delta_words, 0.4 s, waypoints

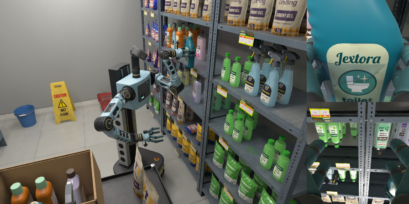R 11 961 1313, 98 0 22, -22 0 98, 89, tips 18 -53 131, 19 52 131, -19 53 131, -19 -53 131. L 272 429 1650, 95 0 32, 32 0 -95, 98, tips 19 57 132, 19 -57 133, -19 -57 133, -19 56 133. Camera 1772, -2 46 89, 100 4 0

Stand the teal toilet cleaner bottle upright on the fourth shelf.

R right 0 tipaway 0t500501500i500500500m500500500r500500500 L right 18 up 14 away 29 ccw 2 close 15t500474503i500541501m500541501r500460500
